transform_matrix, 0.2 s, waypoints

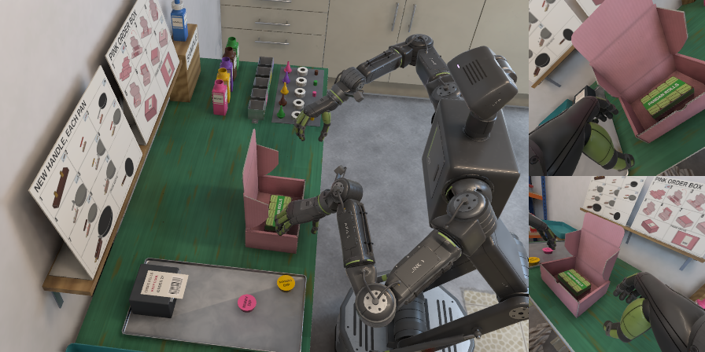R 437 -212 979, 10 40 -91, 93 30 23, 48, tips 15 15 124, 21 78 125, 4 79 125, -13 79 121, -28 81 109. L 454 134 940, 6 0 -100, -100 4 -6, 78, tips 15 0 124, 21 -94 125, 4 -93 125, -13 -94 122, -27 -91 108. Base. Camera 452 1118 2160, 7 -69 -72, -99 -12 2
right matrix: -0.364 0.926 0.102 0.437 0.868 0.297 0.399 -0.212 0.339 0.233 -0.911 0.979; gripper: 0.048; thumb: 0.015 0.015 0.124; index: 0.021 0.078 0.125; middle: 0.004 0.079 0.125; ring: -0.013 0.079 0.121; little: -0.028 0.081 0.109
left matrix: -0.045 -0.997 0.063 0.454 -0.999 0.045 -0.002 0.134 -0.001 -0.063 -0.998 0.940; gripper: 0.078; thumb: 0.015 0.000 0.124; index: 0.021 -0.094 0.125; middle: 0.004 -0.093 0.125; ring: -0.013 -0.094 0.122; little: -0.027 -0.091 0.108
base: 0.000 0.000 0.000

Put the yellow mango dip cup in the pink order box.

right matrix: -0.363 0.926 0.102 0.437 0.868 0.297 0.398 -0.212 0.338 0.233 -0.912 0.979; little: -0.028 0.080 0.109
left matrix: -0.046 -0.997 0.060 0.457 -0.999 0.046 -0.003 0.195 0.000 -0.060 -0.998 0.930; thumb: 0.015 -0.001 0.124; little: -0.028 -0.095 0.107
base: 0.001 0.000 0.000
